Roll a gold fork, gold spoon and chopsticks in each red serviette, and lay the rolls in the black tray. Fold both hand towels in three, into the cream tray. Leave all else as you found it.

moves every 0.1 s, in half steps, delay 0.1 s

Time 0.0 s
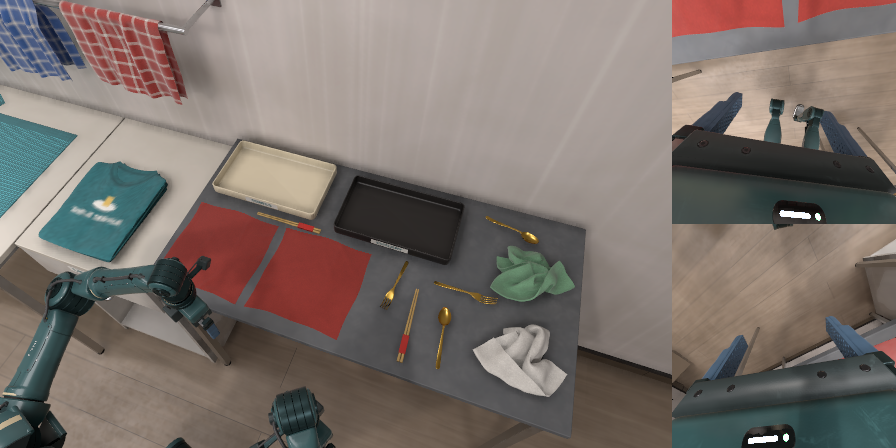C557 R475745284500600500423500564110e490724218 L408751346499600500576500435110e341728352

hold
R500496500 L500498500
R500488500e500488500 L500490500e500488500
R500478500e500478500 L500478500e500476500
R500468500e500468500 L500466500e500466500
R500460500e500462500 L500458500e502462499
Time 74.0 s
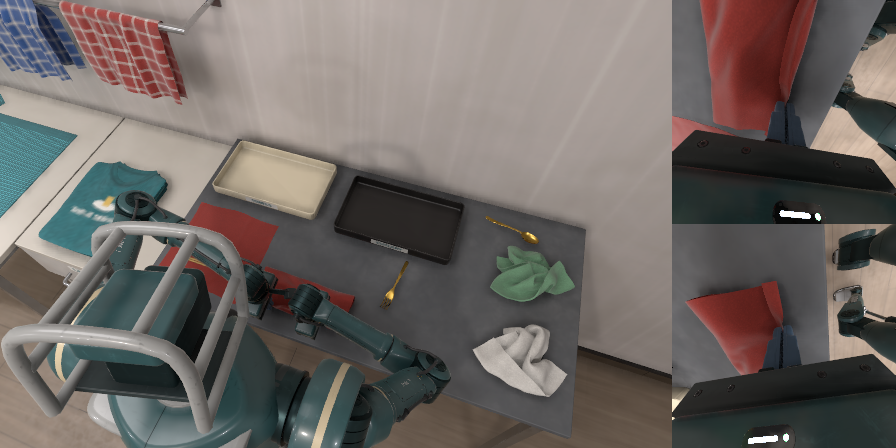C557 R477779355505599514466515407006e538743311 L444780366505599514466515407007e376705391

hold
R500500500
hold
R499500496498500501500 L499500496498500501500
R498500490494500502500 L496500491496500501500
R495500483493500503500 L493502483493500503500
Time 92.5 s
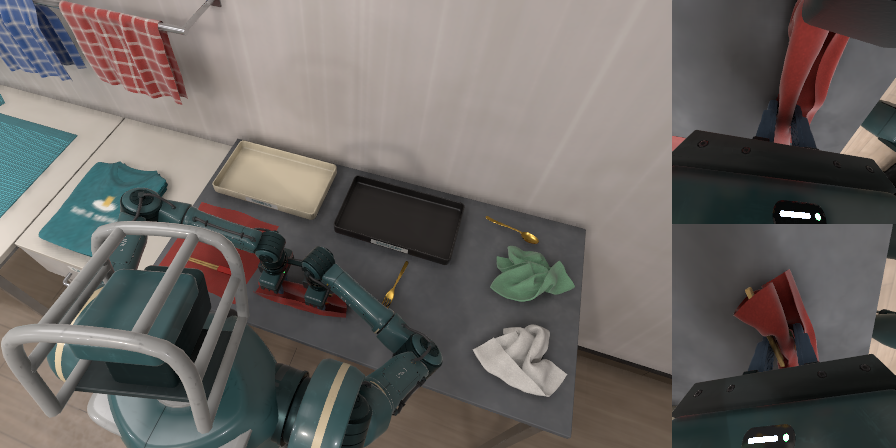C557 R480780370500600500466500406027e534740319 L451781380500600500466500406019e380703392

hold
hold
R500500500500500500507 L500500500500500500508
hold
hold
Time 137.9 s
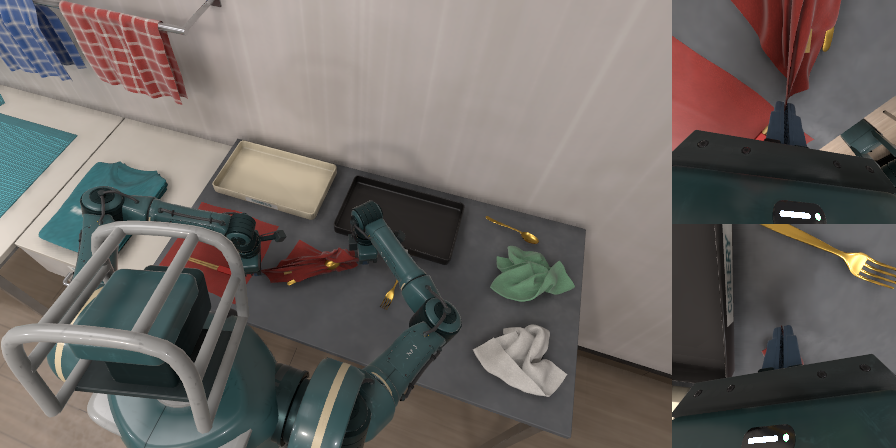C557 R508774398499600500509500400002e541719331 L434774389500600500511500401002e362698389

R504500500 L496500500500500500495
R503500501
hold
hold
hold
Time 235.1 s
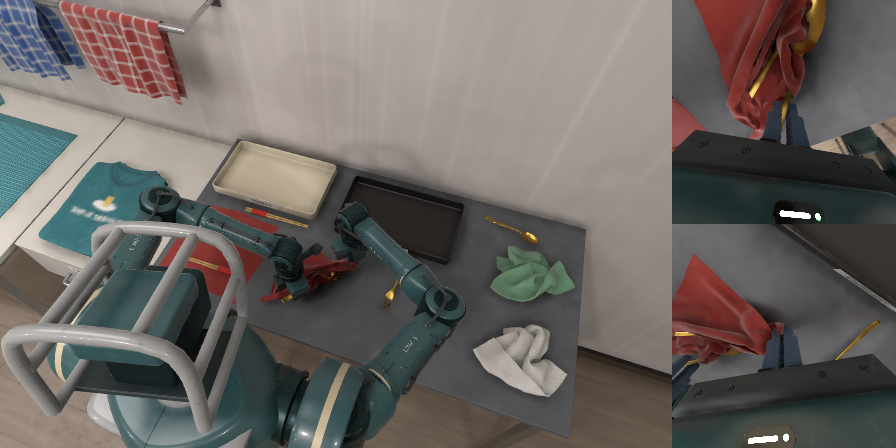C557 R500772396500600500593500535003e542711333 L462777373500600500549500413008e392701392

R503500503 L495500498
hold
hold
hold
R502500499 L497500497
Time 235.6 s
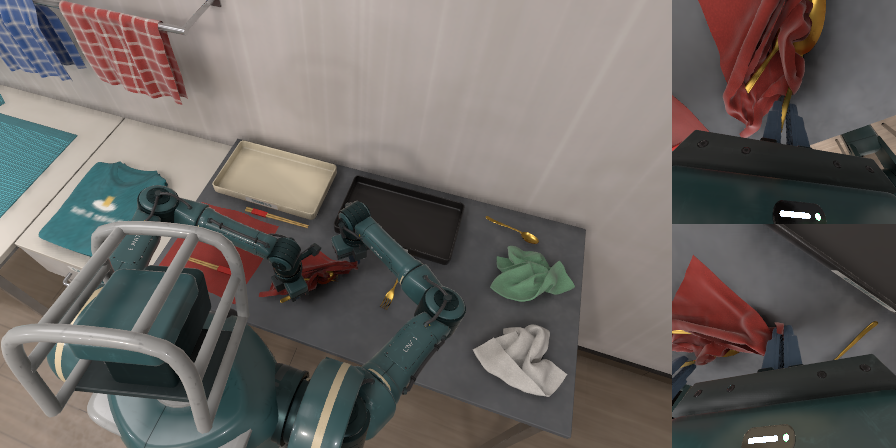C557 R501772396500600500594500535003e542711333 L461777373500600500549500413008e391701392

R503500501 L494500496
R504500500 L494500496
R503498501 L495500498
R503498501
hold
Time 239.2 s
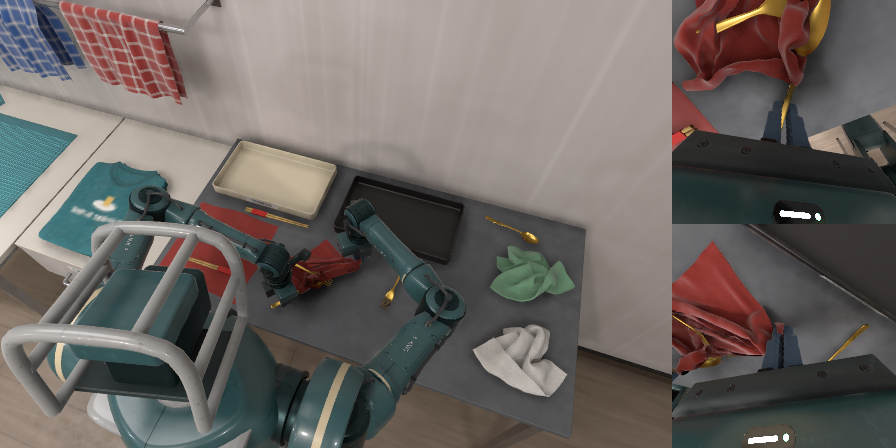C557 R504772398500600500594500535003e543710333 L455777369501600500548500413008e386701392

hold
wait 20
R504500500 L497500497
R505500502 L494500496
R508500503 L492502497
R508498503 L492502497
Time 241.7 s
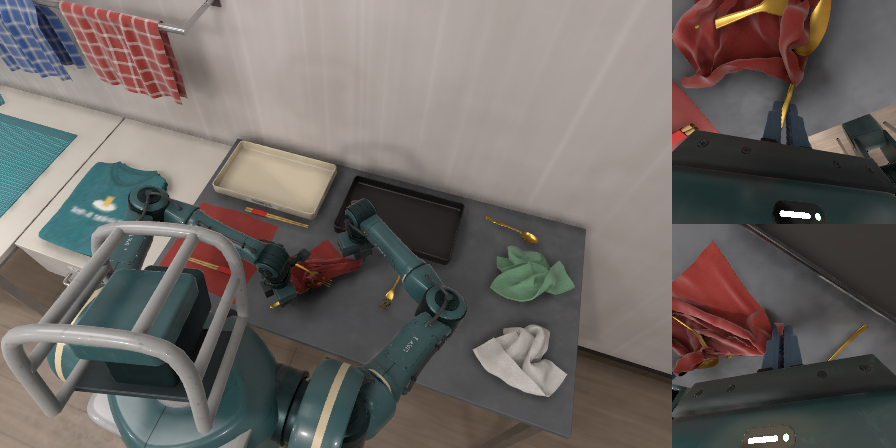C557 R504772398500600500594500535003e543710333 L455776369501600501548500412008e385701392

hold
L494502496
hold
hold
R507498502 L492502497
R510498503 L490502495
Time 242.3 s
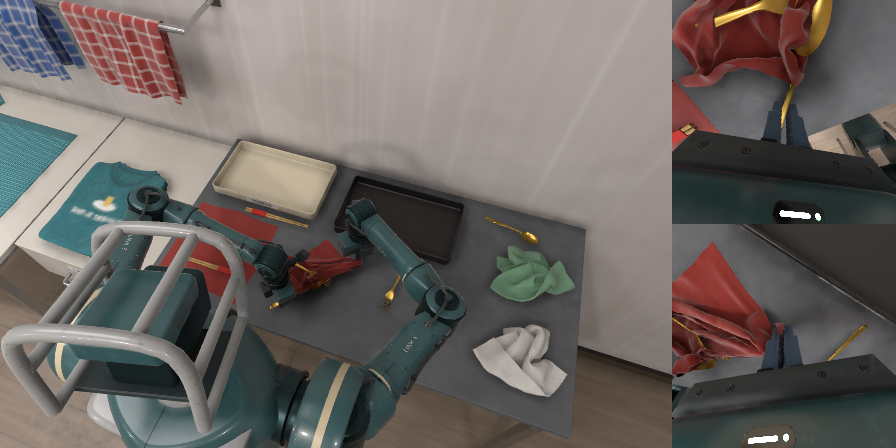C557 R505772398499600500594501535004e543710333 L455776369502600501548500412008e385701392

R510498505500500500490 L490502495
R510498505 L490502495
hold
hold
hold
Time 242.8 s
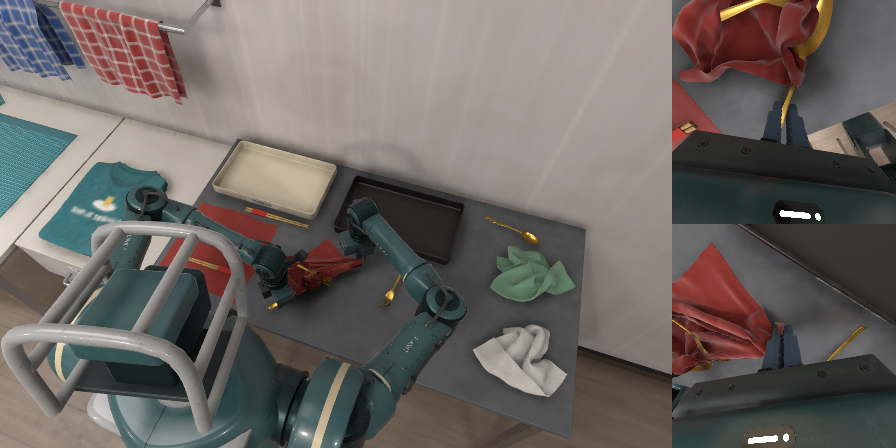C557 R505772399499600499594501535003e543710333 L454776368502600501548500413008e384701392

hold
R510500505 L491502495
R513498506 L489502494
R513498506 L489504494
R513498506 L486504492
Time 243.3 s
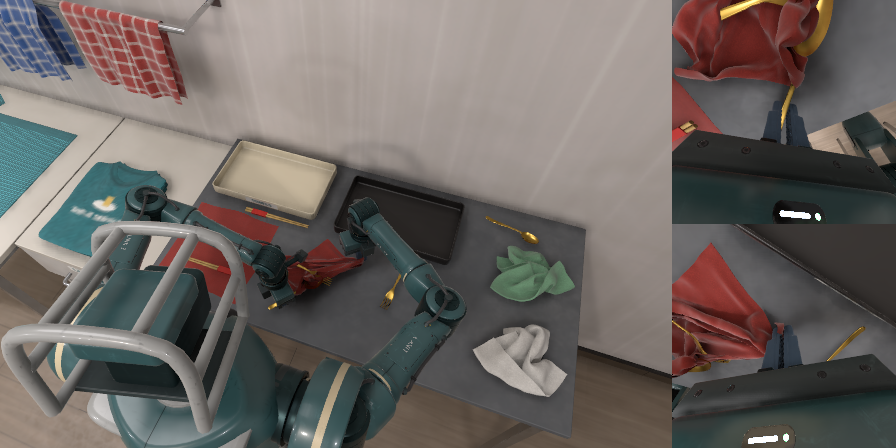C557 R505772399498600499594502535003e543710333 L454776368502600501548500413008e384701392

hold
hold
hold
R512498504
R515498505 L489504494
R516498507 L486504492
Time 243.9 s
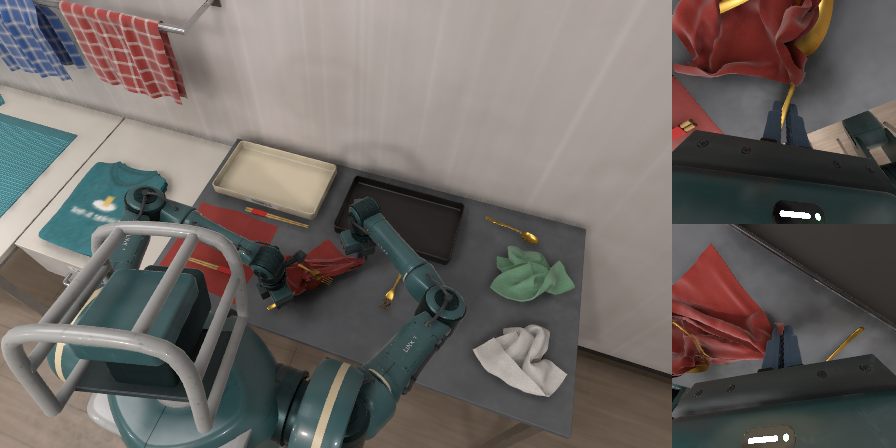C557 R506772399498600499594502535003e543710334 L453776368502600501549500413008e383701392

R516496507 L486504491498500505500
hold
hold
L489504494
hold
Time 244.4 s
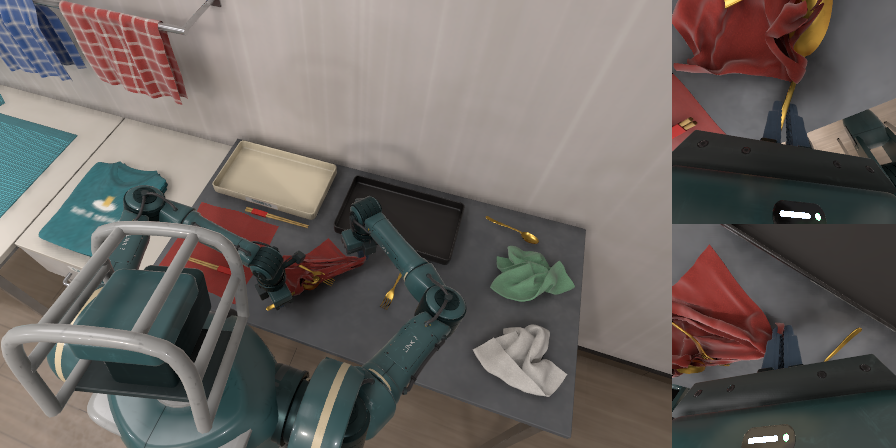C557 R507772400498600499594502535003e543710334 L452776367502600501548500413008e383701392

hold
R512498504 L489502494
R515498505 L488502492
R516498507 L486504492
R516498507 L486504492
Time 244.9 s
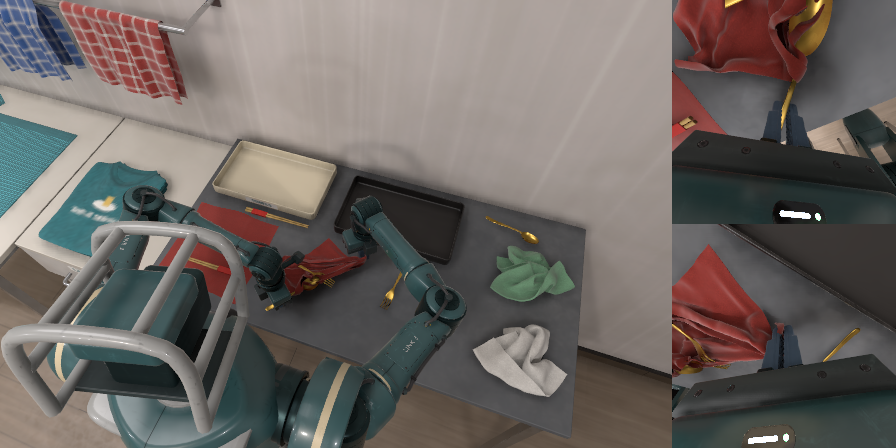C557 R507772400498600499594502535003e543710334 L452776367502600501548500413008e382701392

hold
hold
hold
hold
hold
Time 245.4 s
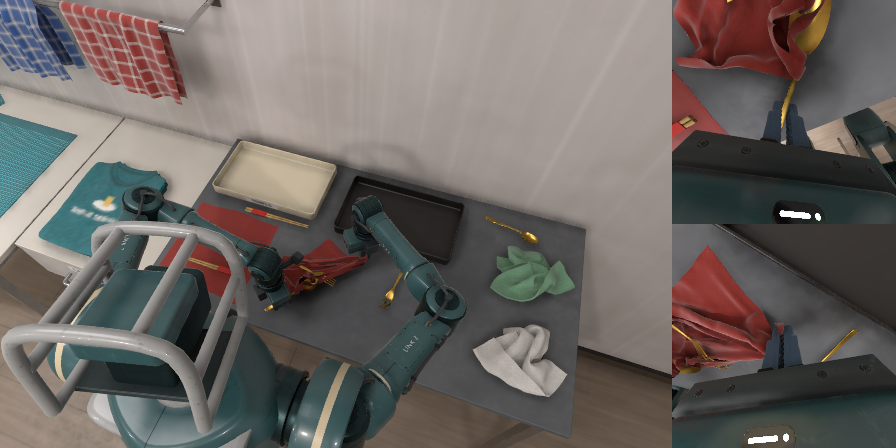C557 R508772400498600499594502535003e543710334 L451776367502600501548500413008e382701392

hold
hold
hold
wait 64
R512498504 L491502493
R513498506 Le501492502
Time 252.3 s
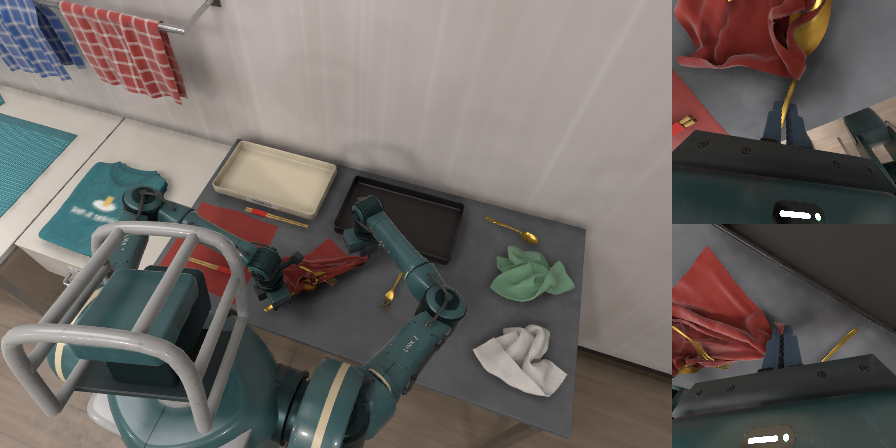C557 R508772400498600499594502535003e543710334 L451776367502600501548500412008e382701392

R516498507 L489504494
R516498507
hold
hold
hold
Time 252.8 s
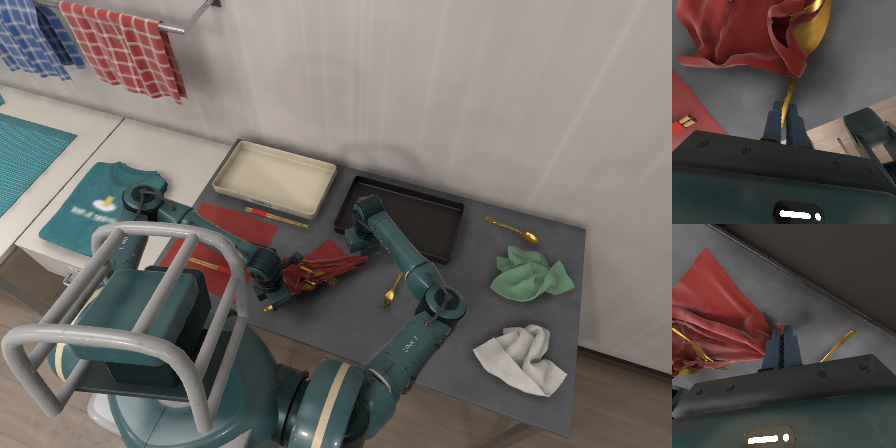C557 R509772401498600499594502535003e543710334 L451776367502600501548500412008e382700392

R515498505
R517498506 L486504492
R518498508
R516498507 L489502494
L489502494
hold
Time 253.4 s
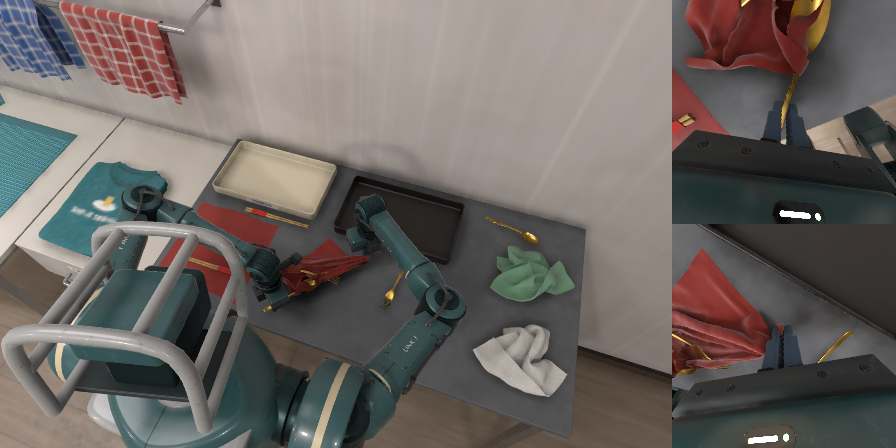C557 R510772401498600499594502535003e543710334 L450776366502600501548500412008e382700392

hold
hold
R513498506
L489504494
R513496506
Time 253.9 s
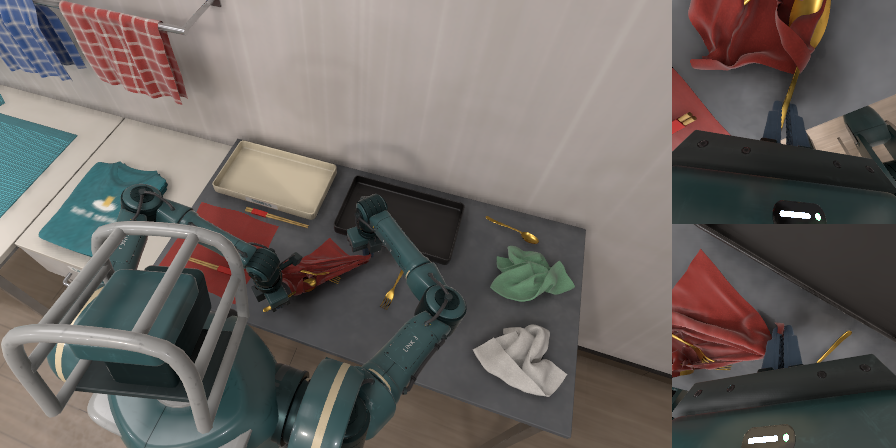C557 R510772402499600499594502535003e543710334 L450776366502600501548500413008e382700392

R516496507 L489504494
L491502493
R510498505
hold
hold
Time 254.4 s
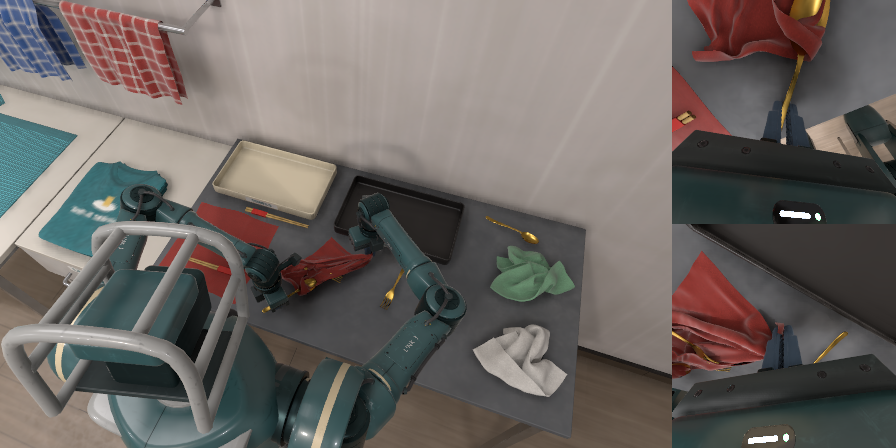C557 R511772402499600499594501535003e543710334 L450776366501600501549500413008e381700392

R508498503 L491502495
R510498505
R510498505
R510498505 L494502496
R509498505
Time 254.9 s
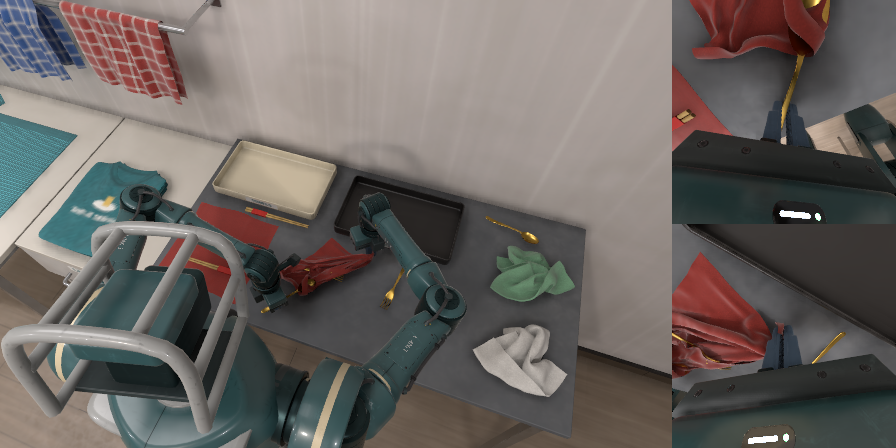C557 R512772402499600499594501535003e543710334 L449776366501600501549500413008e381700392

hold
hold
hold
R508500503 L494500496
hold
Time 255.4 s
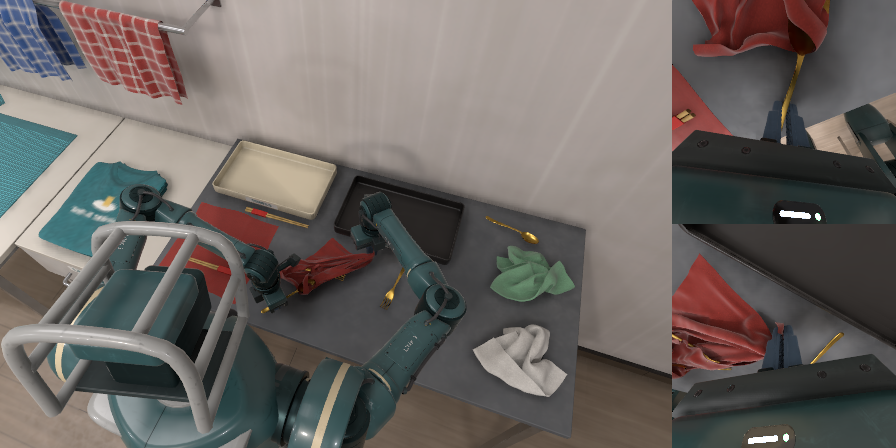C557 R513772403499600499594501535003e542709334 L449777365501600500549500413008e381700392

R509498505 L494502496
R509498505 L493502494
R509498505
hold
R505498502 L495502498
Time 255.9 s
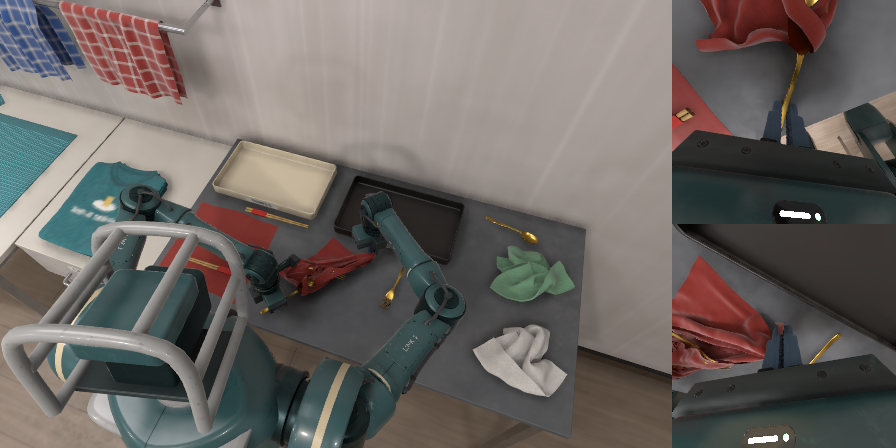C557 R514772403499600499594501535003e542709334 L448776365501600501549500413008e381700392

hold
hold
hold
hold
hold
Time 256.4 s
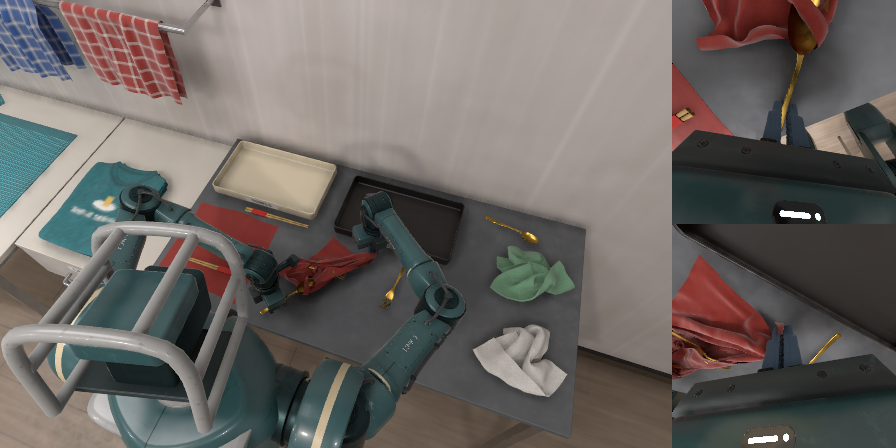C557 R514772403499600499594501535003e542709334 L448777365501600500549500413008e381700392

hold
hold
hold
hold
hold
hold
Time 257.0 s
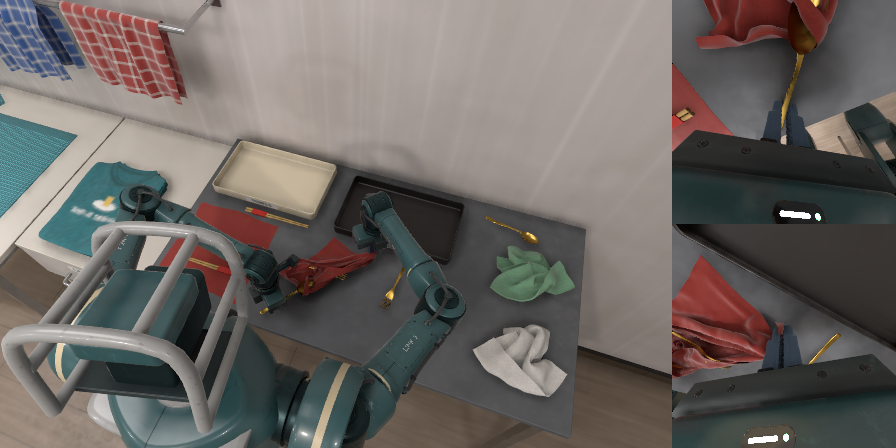C557 R514772403499600499594501535003e542709334 L448777365501600500549500413008e381700392

hold
hold
hold
hold
hold
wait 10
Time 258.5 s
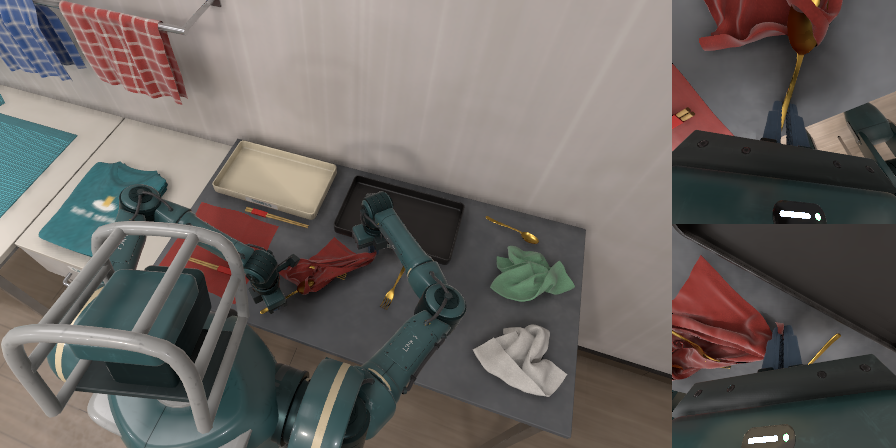C557 R514772403499600500594501535003e542709334 L448777365501600500549500413008e381700392

hold
hold
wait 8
R505498502 L494500496
R508498503 L491500495
R509498505 L491502495
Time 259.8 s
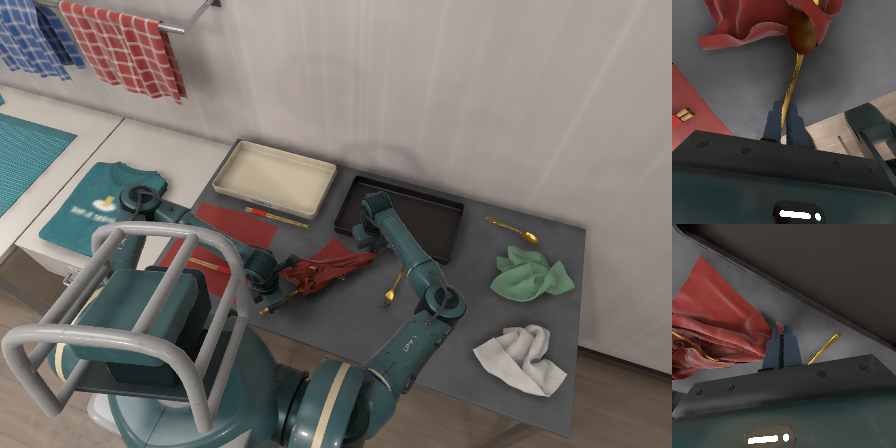C557 R514772403499600499594501535003e542709334 L448776365501600500549500413008e380700392

L491502495
L491502495
hold
hold
R505498502
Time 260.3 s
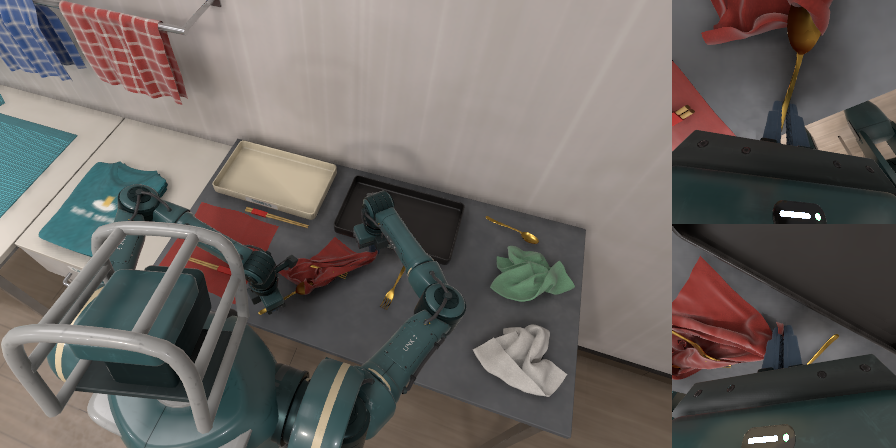C557 R515772404499600500594501535003e542709334 L447777364501600500549500413008e380700392

L494500496
R506500504 L493500494
R508500503 L491500495
R508498503 L492502497
L492502497
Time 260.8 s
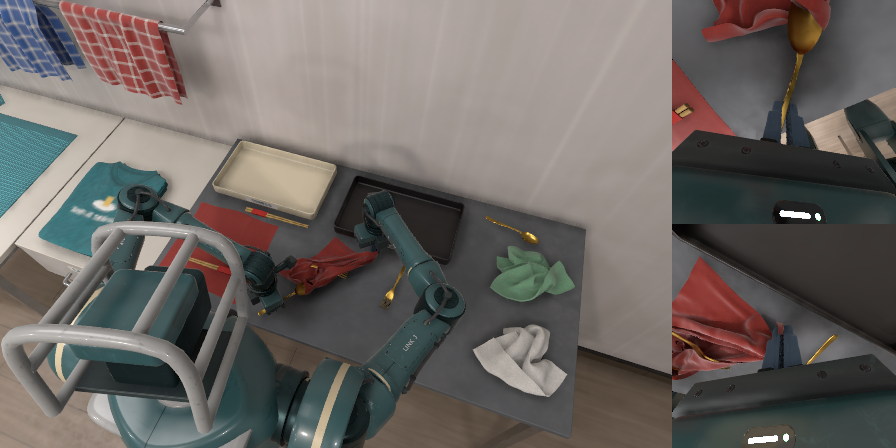C557 R515772404499600499594501535003e542709334 L447776364501600500548500413008e379700392

hold
hold
hold
R503500503
R506500504 L494502496
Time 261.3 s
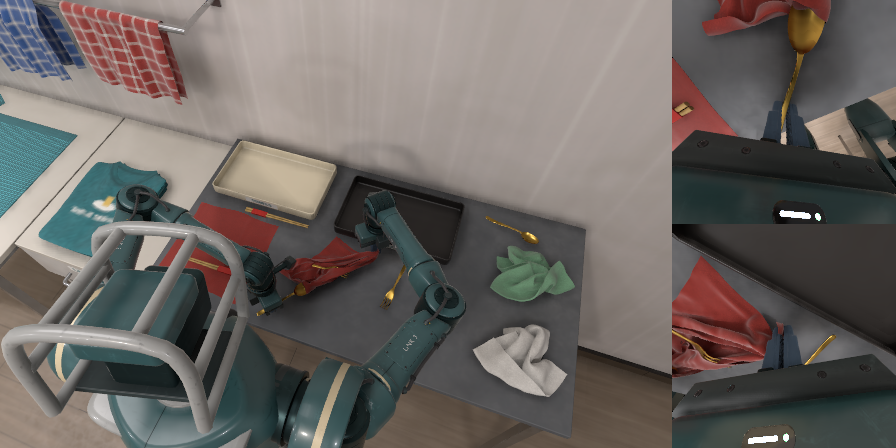C557 R516772404499600500594501535003e542709334 L446777364501600500549500413008e379700392

R506498504 L491502495
R506498504 L491500495
hold
hold
R505498502
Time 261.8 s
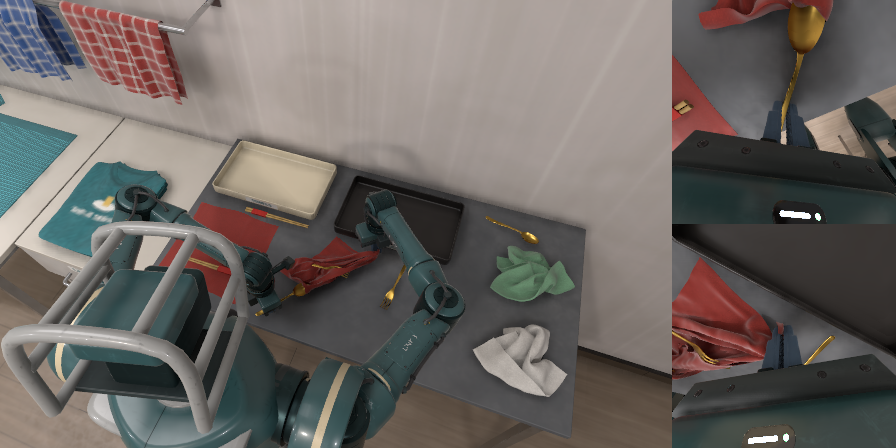C557 R516772405499600499594501535003e542709335 L445776363501600500549500413008e378700392

L497502497
hold
R505498502 L494502496
R508498503
L493500494
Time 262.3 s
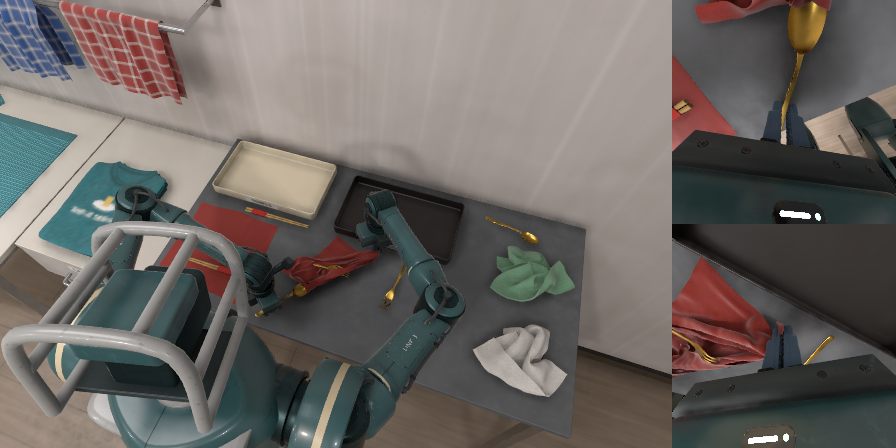C557 R516772405499600500594501535003e542709335 L445777363501600500549500413008e378701392

R506500504 L491500495
R506500504
hold
hold
R505498502 L494502496
R508498503 L491502495
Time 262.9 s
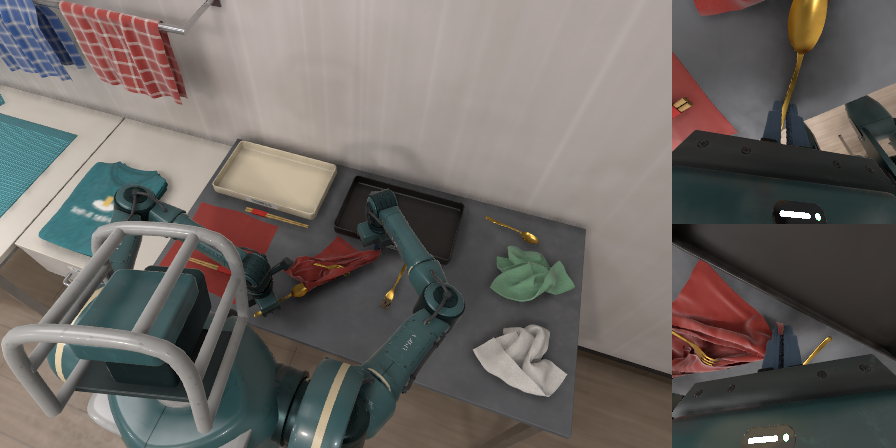C557 R517772405499600500594501535003e542709335 L444776363501600500549500413008e378701392

L491502495
R508498503 L491500495
hold
hold
hold
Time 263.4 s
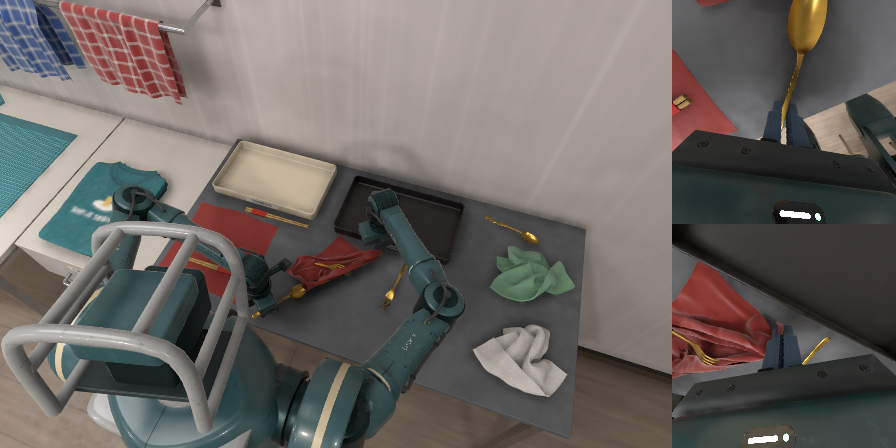C557 R518772406499600500594501535003e542709335 L443777362501600500548500413008e377701392

R506498504 L494502496
L493502494
R506500504 L493500494
R505500502
L497500499
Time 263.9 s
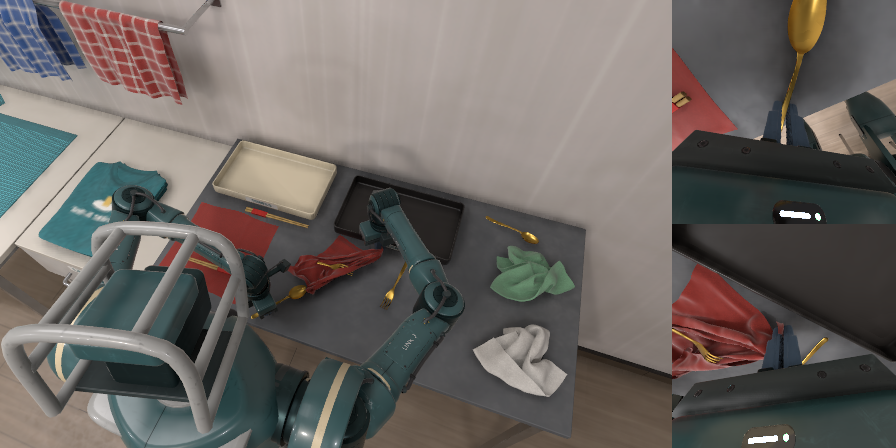C557 R519772406499600500594501535003e542709335 L442777361500600500548500413008e376701392

R503498501
hold
hold
hold
R499502498 L497500499
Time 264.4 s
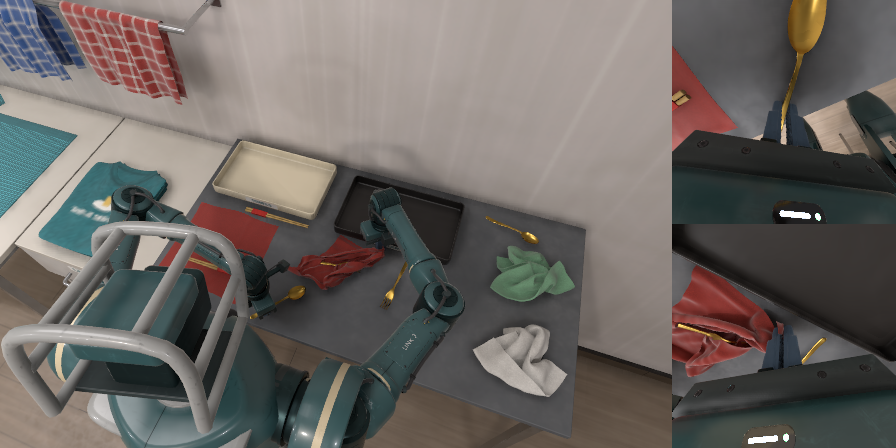C557 R519772407499600500594501535003e542709335 L442777361500600500549500413008e376701392

L494500500
R499504498 L492502501
R501504497 L491502499
R501504497 L489502500
R501502497 L489502500
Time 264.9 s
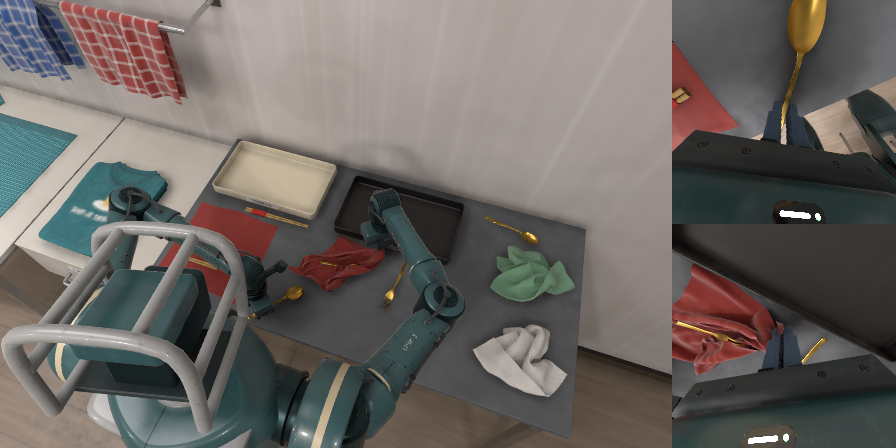C557 R519772406499600500594501535003e542709335 L440777361500600500549500413008e374701391

R501502497 L489502500
R501504497 L491502499
R501504497 L493502498
L493500498
L496500500
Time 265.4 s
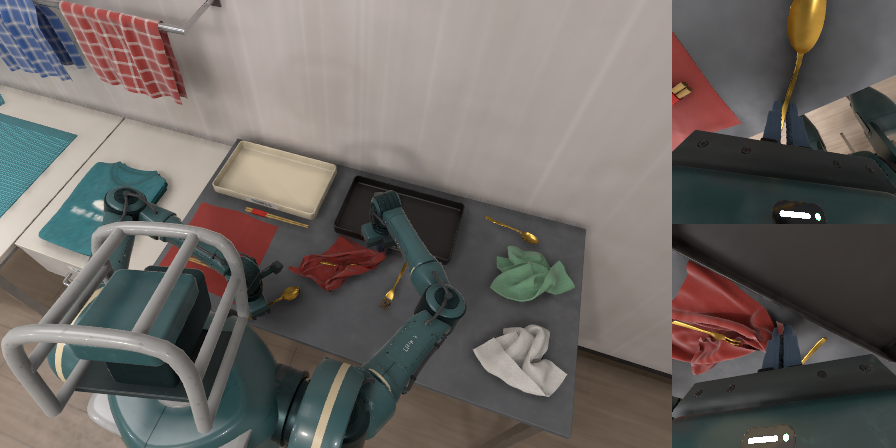C557 R520773405499600500594501535003e543709334 L438778361500600500549500413008e371701391

hold
hold
R495500493 L497476508500490500500
R493500488 L493454516500482500500
R494500485 L490450519500478500500
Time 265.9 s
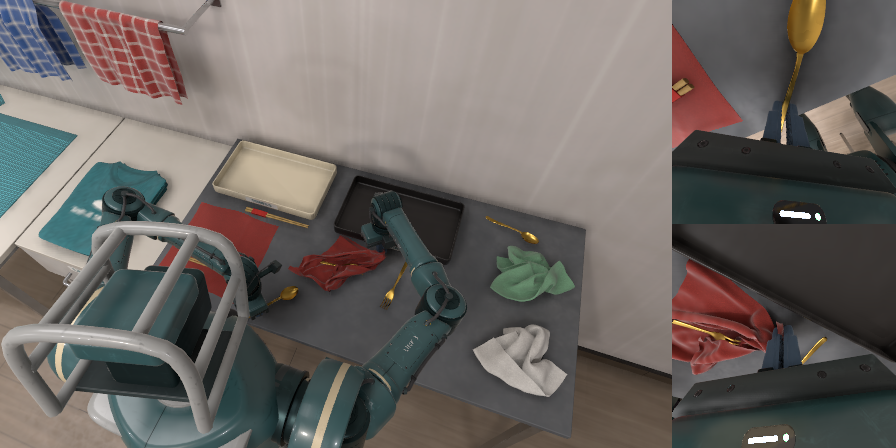C557 R519773405499600500593501535003e543709334 L437776362500600500551500414008e370700391

R495500487 L487460520500476500500
R493502488 L487476520500474500500
R496502489 L487492520500474500500
R496500489500502500500 L487498522499472498500e478492494
R497500488500506500500 L485500523499472498500
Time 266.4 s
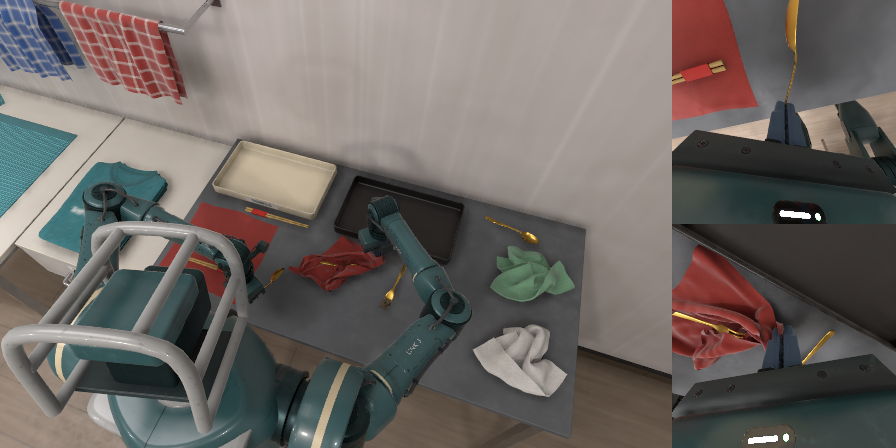C557 R518773401499600500594500535003e545710331 L433767368500600500571500430002e362695390

R496500489500506500500 L485500523500470500500
R496500489500506500500 L485500521500468500500
R496500489500508500500 L484500524499468498500
R497502488500510500500 L484500524499468498500
R496502491500512500500 L484500524499466498500
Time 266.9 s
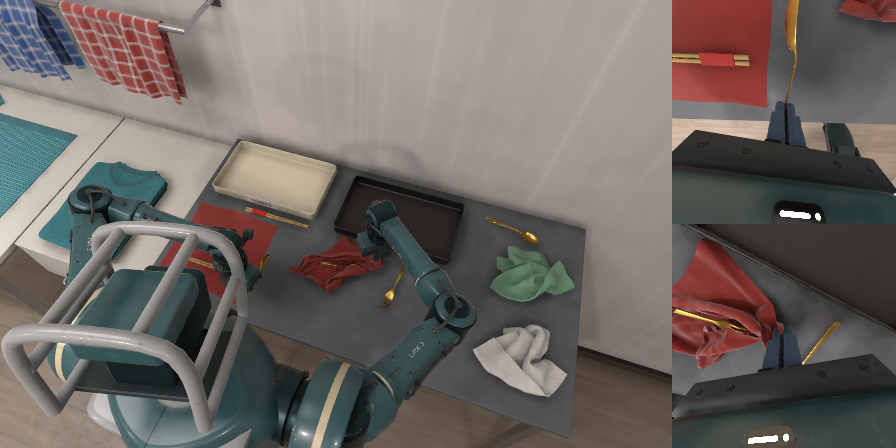C557 R517773398500600500595500530003e547710329 L429767374501600500587499451002e356695388

R496502491500512500500 L484500524499466498500
R496500489500512500500 L484500524499466498500
R496500489500512500500 L482500524499464498500
R498502490498512501500 L482500524499464498500
R498502490498514501500 L482500524499464498500
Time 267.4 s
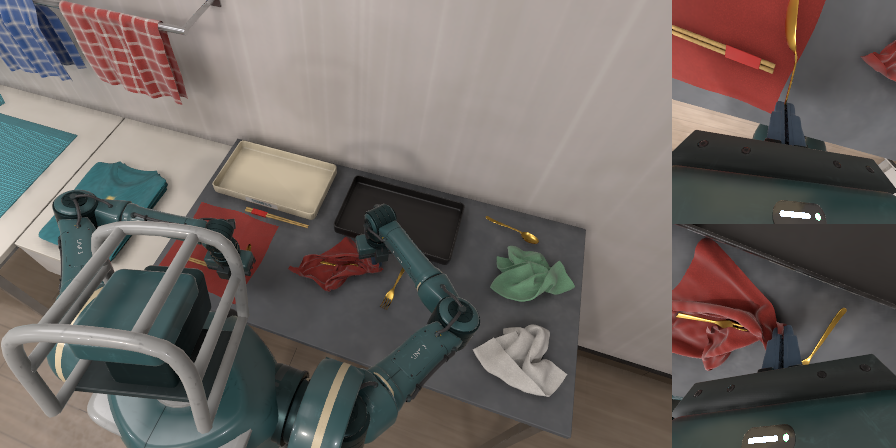C557 R516774395500600500598500519003e548711328 L424767380503600499598497482002e349695384

R496502491500514500500 L482500524497464499500
R496502491500514500500 L482500524497464499500e481492490
R496502491500514500500 L484500524497464499500
R499500492500514500500 L484500524499462498500
R497500493500512500500 L483500522499464498500
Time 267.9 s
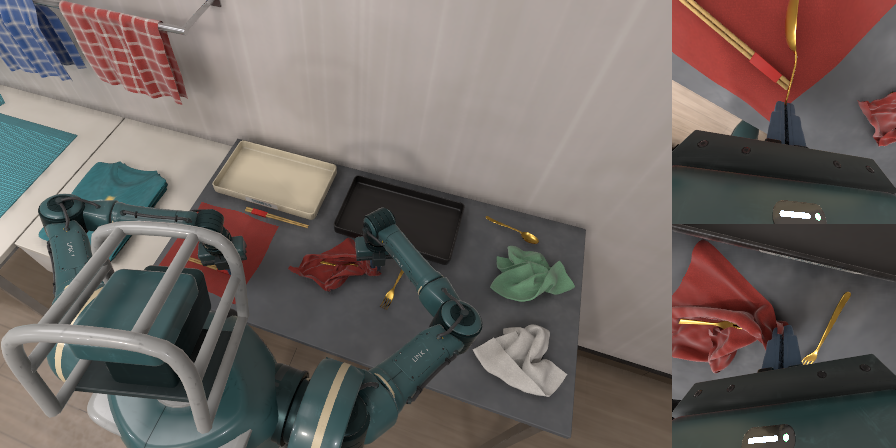C557 R515774392500600500600500504003e550712326 L419767387505600498598496521002e343695381

R497502493500512500500 L484500524497464499500
R499502492500512500500 L484502524497464497500
R500502494500512500500 L483502522497464497500
R498502494500512500500 L484500519497466499500
R498500494500510500500 L487500520497466499500
